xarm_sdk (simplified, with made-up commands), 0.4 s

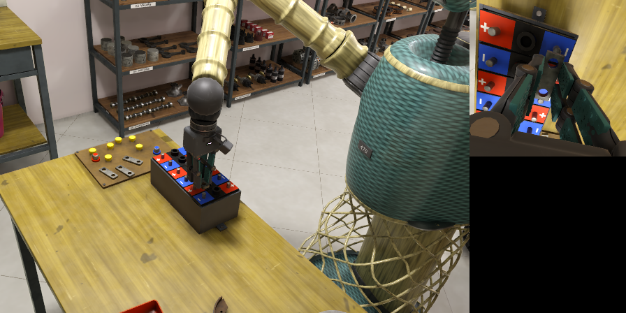R 684 -40 142, 0 -1 -100, 96 29 0, 20. Base. Camera 999 797 835, -36 -74 -57, -92 37 11
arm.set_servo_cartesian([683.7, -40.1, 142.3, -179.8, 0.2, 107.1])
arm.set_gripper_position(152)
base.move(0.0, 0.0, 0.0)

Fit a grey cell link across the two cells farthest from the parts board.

arm.set_servo_cartesian([682.5, -29.6, 133.3, -179.9, -0.1, 107.6])
arm.set_gripper_position(1)
